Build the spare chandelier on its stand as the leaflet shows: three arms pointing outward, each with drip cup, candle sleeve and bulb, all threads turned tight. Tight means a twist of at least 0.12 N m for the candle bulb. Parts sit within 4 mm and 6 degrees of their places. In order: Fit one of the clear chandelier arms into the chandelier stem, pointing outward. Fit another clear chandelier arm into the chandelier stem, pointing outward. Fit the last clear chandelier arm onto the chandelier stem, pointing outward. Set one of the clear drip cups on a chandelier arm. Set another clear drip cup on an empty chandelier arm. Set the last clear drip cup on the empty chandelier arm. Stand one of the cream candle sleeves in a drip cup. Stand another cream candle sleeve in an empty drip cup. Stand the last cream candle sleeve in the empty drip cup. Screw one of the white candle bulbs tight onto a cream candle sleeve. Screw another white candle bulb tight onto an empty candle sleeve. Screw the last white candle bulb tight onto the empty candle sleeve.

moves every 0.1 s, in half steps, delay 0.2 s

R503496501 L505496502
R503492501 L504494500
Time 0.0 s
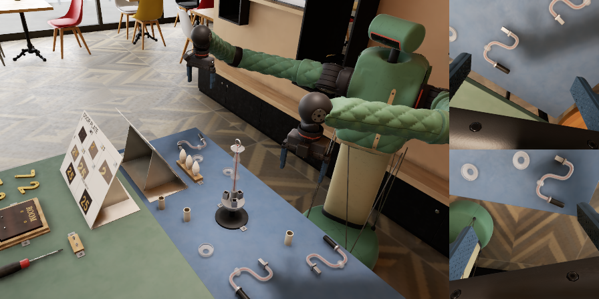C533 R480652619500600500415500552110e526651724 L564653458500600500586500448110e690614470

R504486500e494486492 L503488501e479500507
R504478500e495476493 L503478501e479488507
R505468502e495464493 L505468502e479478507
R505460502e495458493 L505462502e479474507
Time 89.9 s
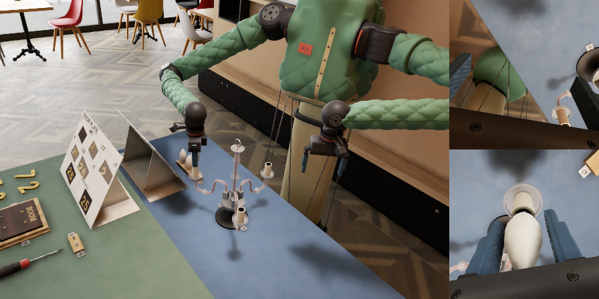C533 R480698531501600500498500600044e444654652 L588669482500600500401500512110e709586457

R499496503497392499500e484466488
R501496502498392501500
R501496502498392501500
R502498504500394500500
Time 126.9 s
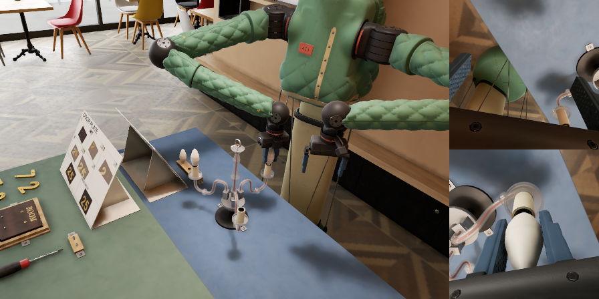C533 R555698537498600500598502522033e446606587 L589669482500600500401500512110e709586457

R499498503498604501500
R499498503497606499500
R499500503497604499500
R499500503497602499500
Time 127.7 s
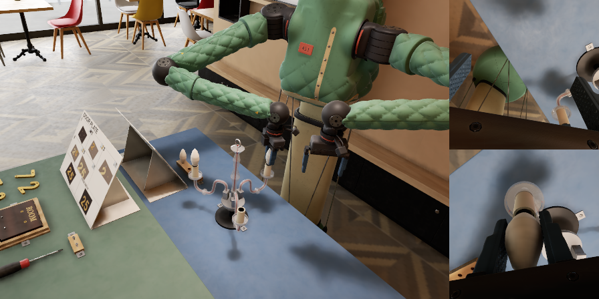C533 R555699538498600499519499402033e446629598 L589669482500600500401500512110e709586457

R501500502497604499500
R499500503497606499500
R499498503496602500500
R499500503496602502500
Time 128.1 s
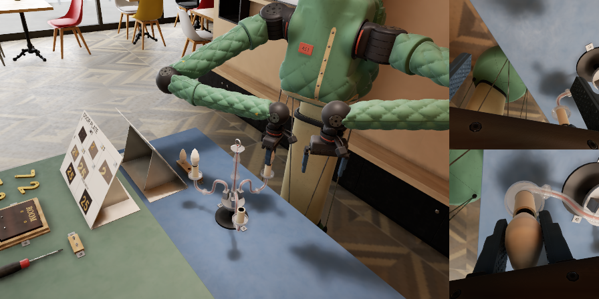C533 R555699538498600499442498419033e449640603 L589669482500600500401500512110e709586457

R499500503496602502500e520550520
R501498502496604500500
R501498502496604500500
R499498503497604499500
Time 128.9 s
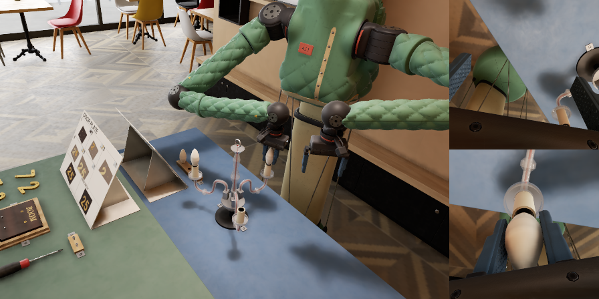C533 R555699538498600499414499552033e459665615 L589669482500600500401500512110e709586457

R501500502497604499500
R501500502497606499500
R500500504497604499500e554560524
R500500504497580499511
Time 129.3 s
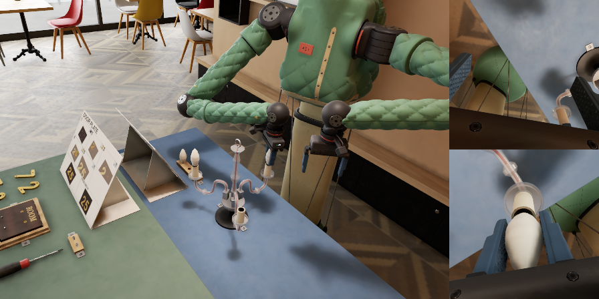C533 R555699538498600500477500597033e468679621 L589669482500600500401500512110e709586457

R499500503498538501500
hold
hold
hold
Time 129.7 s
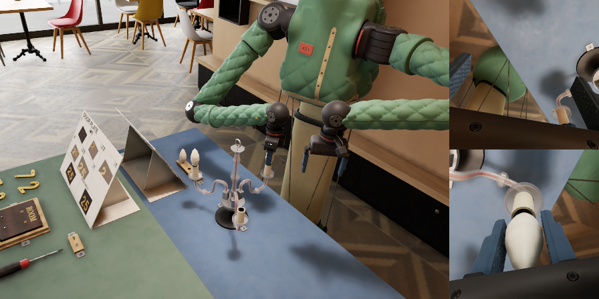C533 R555699538498600499534501594044e477689626 L589669482500600500401500512110e709586457

hold
R502496504500474500500
R502496504503432501500
R499498503503404501500e444436468
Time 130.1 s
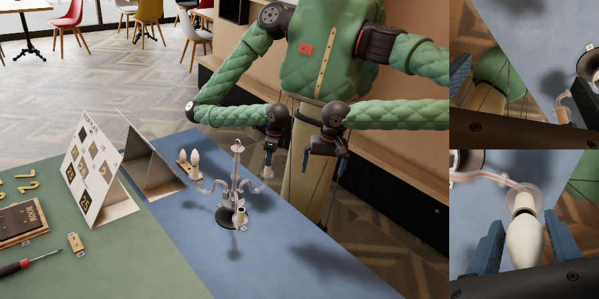C533 R555699538498600499531501595044e477689626 L589669482500600500401500512110e709586457

R499498503502394499500
R499496503502394499500
R499496503503396501500e455434467
R501496502503394501500
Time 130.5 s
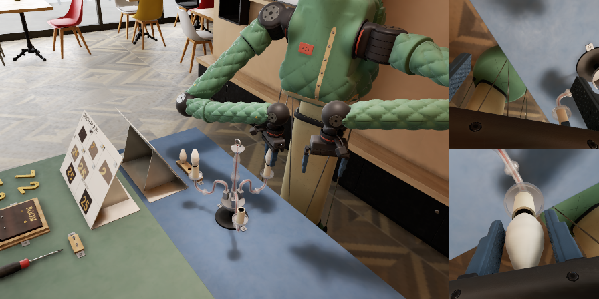C533 R555699538497600499460500592044e467677620 L589669482500600500401500512110e709586457

R501498502504394500500
R500498504504394500500
R499496503502396499500e468438472
R499496503502394499500
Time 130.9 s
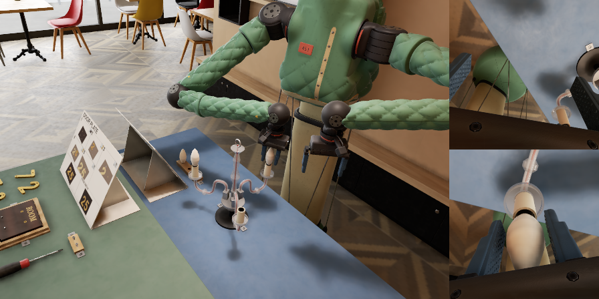C533 R555699538497600499410497543044e458663614 L589669482500600500401500512110e709586457

R499496503503394501500
R500496504503396501500
R502496504503396501500e480440469
R501498502503396501500
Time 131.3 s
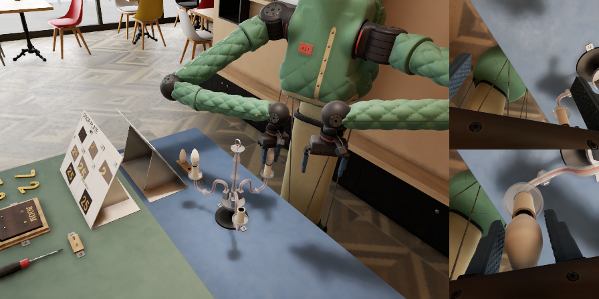C533 R555699538497600499411497455044e452650608 L589669482500600500401500512110e709586457

R501498502503394501500
R500498504504394500500
R500496504503392501500
R499496503503392501500
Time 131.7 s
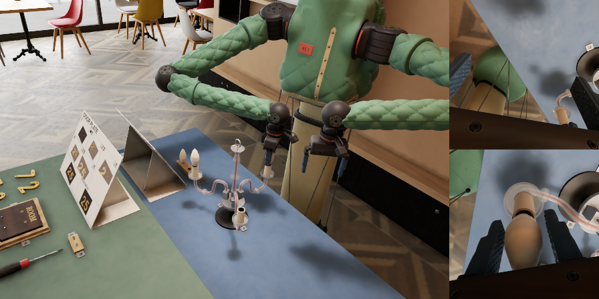C533 R555699538497600499470498405044e448638602 L589669482500600500401500512110e709586457

R499498503503396501500e494442472
R501498502503396501500
R501496502503394501500
R500496504503396501500
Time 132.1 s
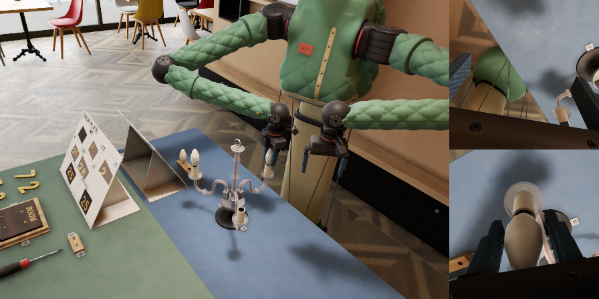C533 R555699538497600499541500409044e446626596 L589669482500600500401500512110e709586457

R499496503503394501500
R499498503503394501500
R500498504503396501500
R500496504504396500500
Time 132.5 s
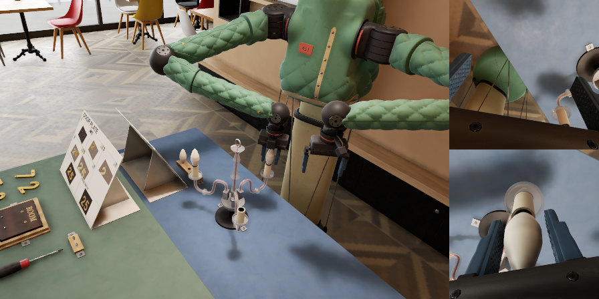C533 R555699537497600499597502477044e446614590 L589669482500600500401500512110e709586457

R501496502504396500500
R501496502502418499500
R500498504500462500500
R500498504500490500500
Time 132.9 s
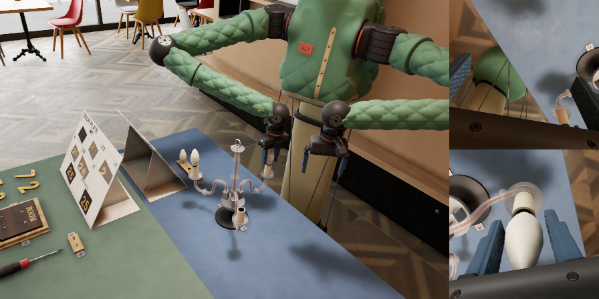C533 R555699538497600499589503546044e447602584 L589669482500600500401500512110e709586457

hold
R499498503
R499498503500500500483
hold
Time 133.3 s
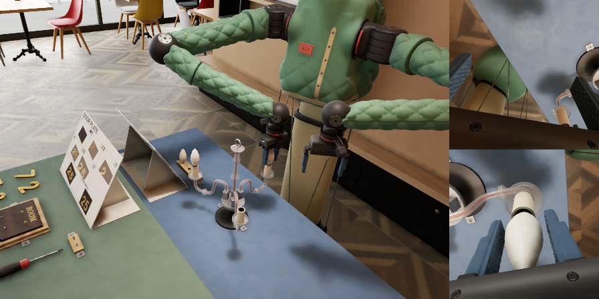C533 R555699538498600499580502560044e448600584 L589669482500600500401500512110e709586457

hold
hold
R499498503498524501500
R499498503497566499500e497526512
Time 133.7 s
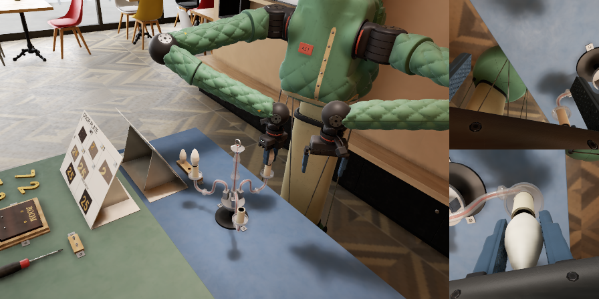C533 R555699538498600499580502560033e448600584 L589669482500600500401500512110e709586457

R500498504497594499500
R500498504497602499500
R500498504497604499500
R501498502496604500500
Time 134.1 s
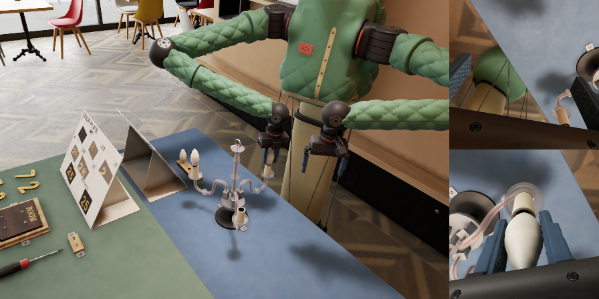C533 R555699538498600499599502512033e447605586 L589669482500600500401500512110e709586457

R501498502496602500500
R499498503497604499500
R500498504497602499500
R502498504497604499500
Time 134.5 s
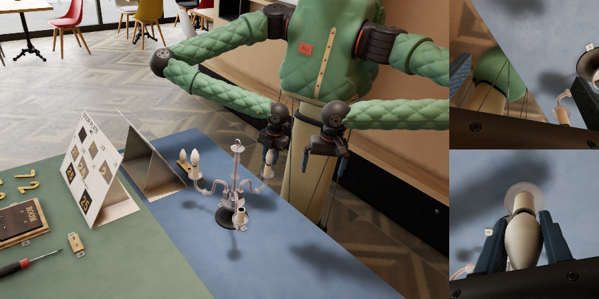C533 R555699538498600499578501437033e446617592 L589669482500600500401500512110e709586457

R502498504497602499500
R500498504497604499500e507546521
R500498504497602499500
R501498502497602499500
